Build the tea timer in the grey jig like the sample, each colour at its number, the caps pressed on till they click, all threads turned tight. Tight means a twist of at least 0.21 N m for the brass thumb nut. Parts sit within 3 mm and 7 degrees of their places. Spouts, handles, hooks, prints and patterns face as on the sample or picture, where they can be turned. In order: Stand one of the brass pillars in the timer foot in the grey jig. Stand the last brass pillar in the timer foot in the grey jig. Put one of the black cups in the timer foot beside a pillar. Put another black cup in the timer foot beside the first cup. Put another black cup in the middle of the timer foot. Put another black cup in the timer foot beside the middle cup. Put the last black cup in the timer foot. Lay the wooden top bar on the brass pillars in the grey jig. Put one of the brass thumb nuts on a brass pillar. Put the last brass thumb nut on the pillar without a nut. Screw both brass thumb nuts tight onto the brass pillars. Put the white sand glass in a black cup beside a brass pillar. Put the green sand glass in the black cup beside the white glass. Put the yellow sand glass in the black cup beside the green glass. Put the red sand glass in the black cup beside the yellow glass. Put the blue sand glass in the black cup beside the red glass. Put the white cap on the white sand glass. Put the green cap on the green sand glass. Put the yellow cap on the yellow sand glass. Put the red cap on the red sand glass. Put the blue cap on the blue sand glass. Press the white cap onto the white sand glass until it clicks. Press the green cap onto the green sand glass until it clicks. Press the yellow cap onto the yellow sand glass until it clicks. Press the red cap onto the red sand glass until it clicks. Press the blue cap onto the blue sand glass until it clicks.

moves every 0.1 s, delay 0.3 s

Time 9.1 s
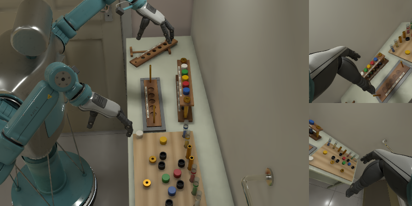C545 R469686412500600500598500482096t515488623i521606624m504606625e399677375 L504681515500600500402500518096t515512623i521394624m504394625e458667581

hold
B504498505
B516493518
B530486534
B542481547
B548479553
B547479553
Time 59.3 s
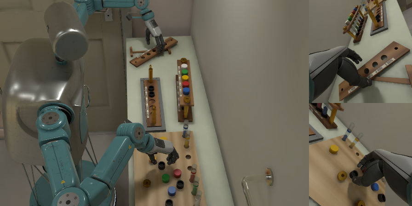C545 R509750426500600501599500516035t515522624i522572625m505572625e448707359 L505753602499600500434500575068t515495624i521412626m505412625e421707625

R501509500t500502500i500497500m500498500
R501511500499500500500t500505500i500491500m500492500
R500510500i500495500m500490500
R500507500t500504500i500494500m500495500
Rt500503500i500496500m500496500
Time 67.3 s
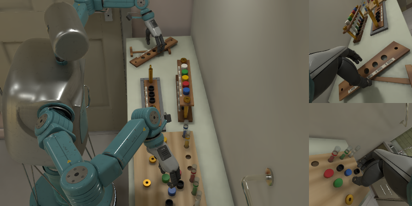C545 R514739400500600500552500415035t515522624i521572626m504572625e456688365 L505753602499600500434500575068t515495624i521412626m505412625e421707625

R501514492
hold
R500500500499500500500
R500500501
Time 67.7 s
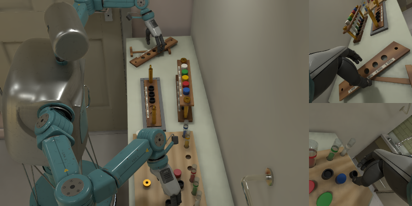C545 R515749389500600501542500409035t515522624i521572626m504572625e451696361 L505753602499600500434500575068t515495624i521412626m505412625e421707625

hold
R500503501
R500507501
R500510500500500501500t500505500i500494500m500494500
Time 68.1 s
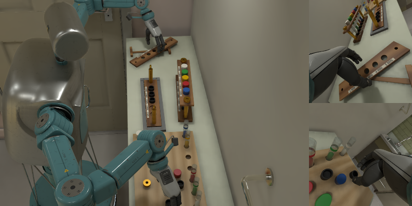C545 R515750389501600500542500409035t515522624i521572626m504572625e451696361 L505753602499600500434500575068t515495624i521412626m505412625e421707625

R500511500m500490500
R500509500i500494500m500495500
Rt500504500i500494500m500495500
Rt500503500
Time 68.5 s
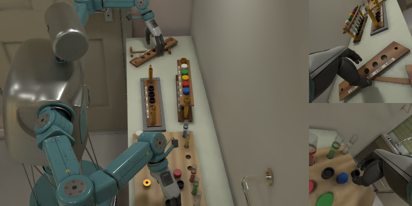C545 R515753389500600500542500409030t515524624i521569626m504569625e452697361 L505753602499600500434499575068t515495624i521412626m505412625e421707625

Rt500501500
Rt501505499i500496499m500499499
Rt501511497i499493497m500498498
R500492501t502515495i499490496m500496498
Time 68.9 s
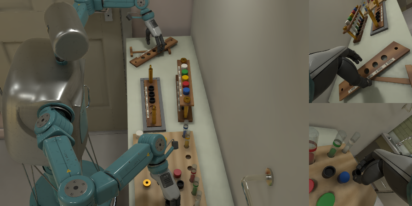C545 R515754389500600500542500409021t515527624i521564626m504563626e452697361 L505753602499600500434500575068t515495624i521412626m505412625e421707625

R500477502
R499463509500497500500t501515496i500489497m500495499
R497457520500494500500
R496460533500490500500
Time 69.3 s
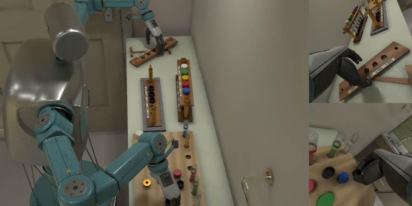C545 R515752389500600500542500409019t515529624i521563625m504563625e452697361 L505753602499600500434499575068t515495624i521412626m505412625e421707625

R495469543500487500500e514477513
R494477549500485500500e517475517
R493481552500484500500e519476520
R494483553500484501500t502513496i498490497e521477523
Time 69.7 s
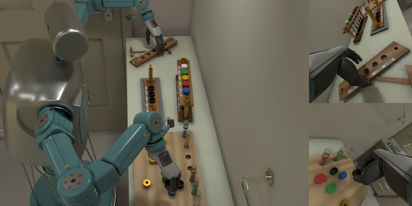C545 R514735399500600500552500414018t514529624i522563625m504563625e454691363 L505753602499600500434499575068t515495624i521412626m505412625e421707625

R494484552501484501500e520478526
R494484553501484500500e519479527
R493486553501484500500e518479530
R494490554500484500500e518480531
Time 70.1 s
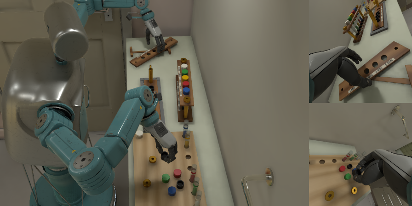C545 R511727421500600499570499428018t515529624i521563625m504563625e462681372 L505753602499600500434499575068t515495624i521412626m505412625e421707625

R494493554500484500500e518483534
R494497555501483501500e518487535
R494500555501483501500e518491536
R494503555501483500500e517493538
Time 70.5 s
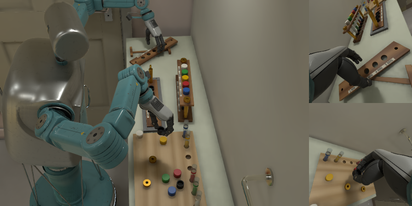C545 R509722444500600499585499447019t515529624i521563626m504562625e470672384 L505753602499600500434499575068t515495624i521412626m505412625e421707625

R493506554501483500500e515495539
R493508554501484500500
R493510553500484500500
R494515550500485500500
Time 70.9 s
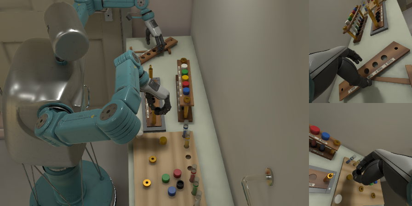C545 R506722467500600500595500469019t515529624i521563626m504562625e478667400 L505753602499600500434499575068t515495624i521412626m505412625e421707625

R495520545501486500500
R496526538501488500500e510511530
R497532530501490500500e509513526
R498536521501493500500
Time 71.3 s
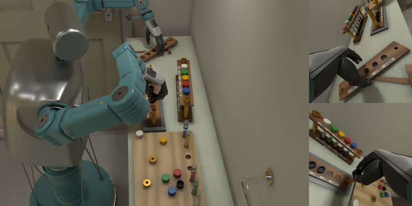C545 R504728489500600499600500492019t515529624i521563626m504562625e484668418 L505753602499600500434499575068t515495624i521412626m505412625e421707625

R498538513501496499500
R499537507
R499533503500499500500
R500523501
